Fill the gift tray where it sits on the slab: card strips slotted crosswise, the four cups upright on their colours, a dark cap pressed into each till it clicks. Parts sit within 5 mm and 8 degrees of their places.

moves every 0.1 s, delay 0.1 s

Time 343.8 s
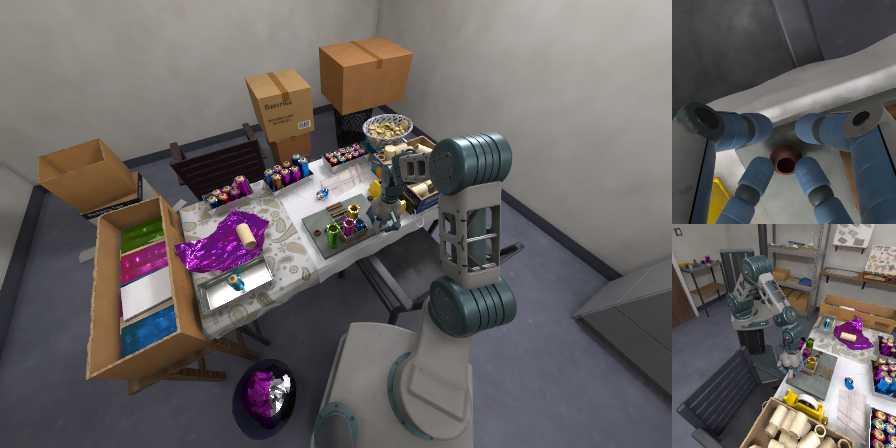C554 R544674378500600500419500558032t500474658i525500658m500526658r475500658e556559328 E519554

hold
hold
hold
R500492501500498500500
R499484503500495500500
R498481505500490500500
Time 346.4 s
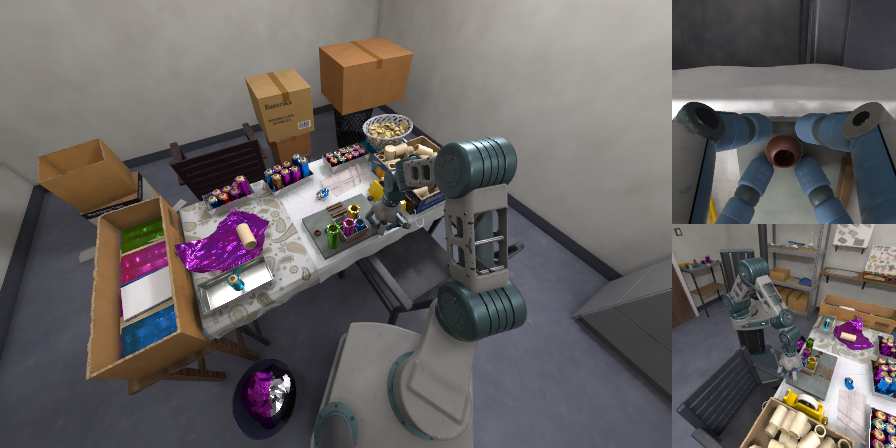C554 R544678380495599510404492526033t500474658i525500658m500526657r475500658e560560326 E519554

hold
Rm500498500
hold
Rt500505500i495500500m500495500r505500500
hold
Rt500505500i495500500m500494500r505500500
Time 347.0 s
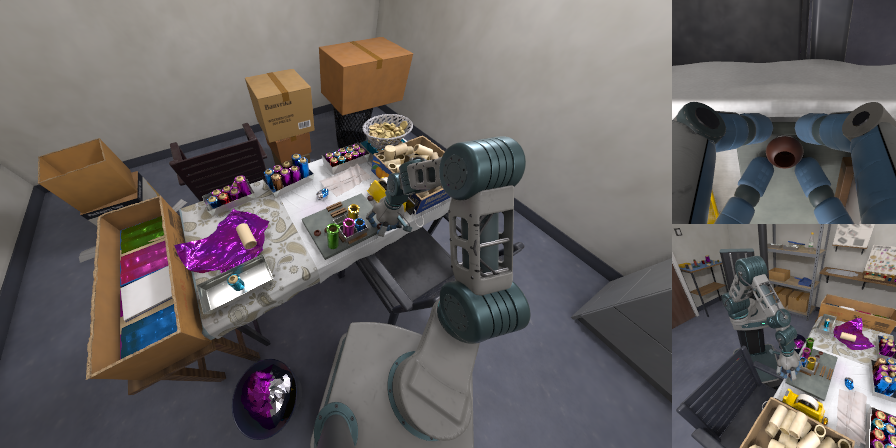C554 R544678380494599511404491526030t500477658i523500658m500526658r475500658e560560326 E519554

Rt500505500i495500500m500493499r507500499
Rt500501500i499500500m500492499r502500499
Rt500503499i495500498m500494498r505500498
Rt500505497i491500495m500489495r510500495
Rt500509495i486500493m500485493r514500493
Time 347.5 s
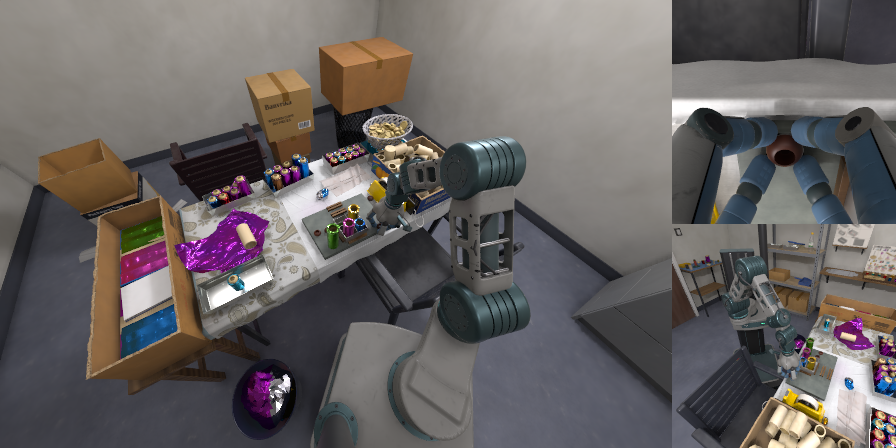C554 R544678380493599511404491526026t500480658i521500658m500525659r477500658e560560326 E519554

hold
hold
R501498499
R500491499
R496479499
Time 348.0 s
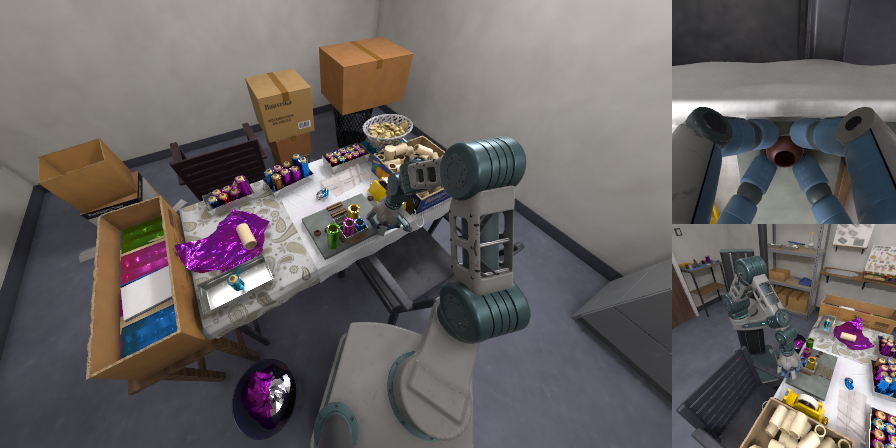C554 R545677379494599511404491527023t500481657i520500657m500523658r478500657e560559325 E519554

R489468498499500499500
R480464497497500498500
R470467497496500497500
R462474495495500497500
R458481494494500497500
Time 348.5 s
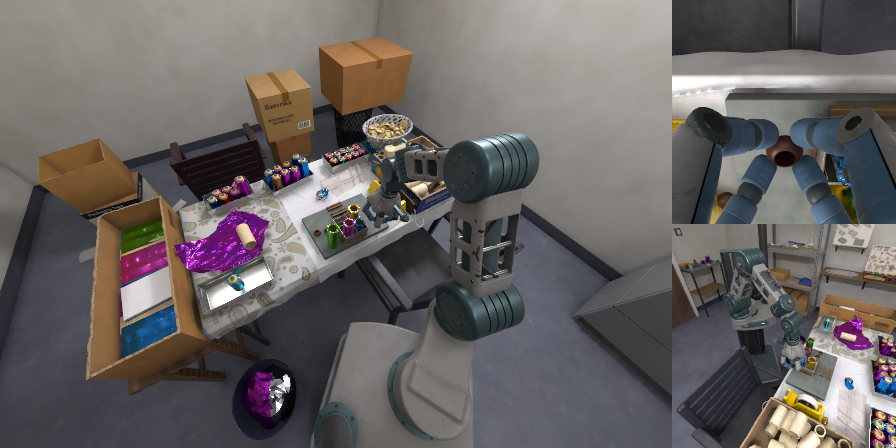C554 R535662378497600507404495527023t500481657i520500657m500523658r478500657e554553319 E519554

R464492495494500497500
R476504497496500498500
R488512498
R496512499
R499509500
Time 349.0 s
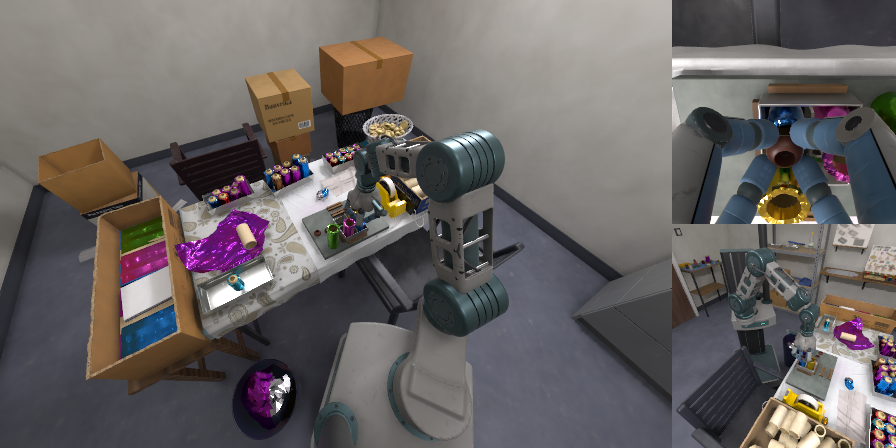C554 R522661376500600500404500527023t500481657i520500657m500523658r478500657e546555322 E519554

R500504500500500500500
hold
hold
Rt500504498i493500497m500493497r507500497
Rt500499500i499500500m500499500r499500500
Rt500498500i502500500m500502500r498500500
